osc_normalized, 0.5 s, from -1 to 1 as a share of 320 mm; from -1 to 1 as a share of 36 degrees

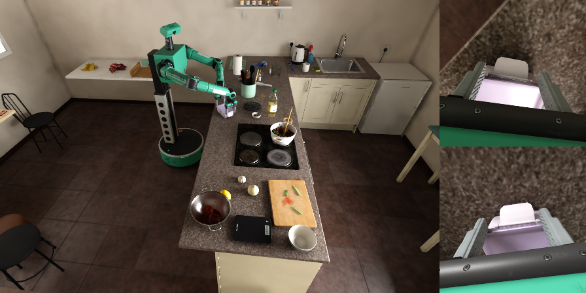R 703 -263 61, -4 6 -100, -71 -70 -2, 74. L 572 -131 61, 1 -2 -100, 71 70 0, 74. Base. Camera 1097 -2166 1305, -20 73 -65, 97 24 -3

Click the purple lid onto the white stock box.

[0.000, -0.001, 0.019, 0.000, 0.000, 0.000, -0.35, 0.002, -0.001, 0.020, 0.000, 0.000, 0.000, -0.35, 0.000, 0.000, 0.000]
